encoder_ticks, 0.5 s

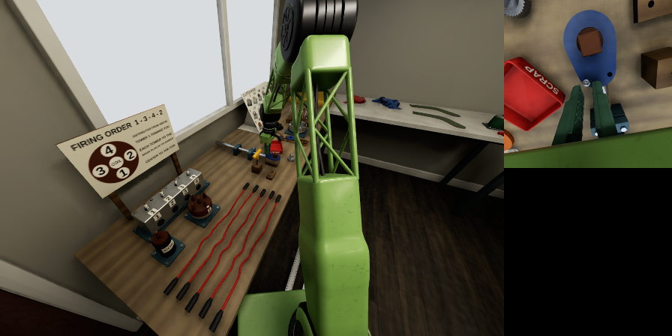R joints -3 33 105 0 42 125, 818 43 51, 0 0 -100, -85 53 0, 15. Torso joints 534. Base. Head -4 40. Camera 25 189 605, 77 -6 -64, -7 -100 0
2010,2427,3242,2046,2521,3472,15,534,0,0,2048,2001,2500

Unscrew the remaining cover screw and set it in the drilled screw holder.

2030,2415,3269,2048,2506,3452,15,534,0,0,2047,2001,2500
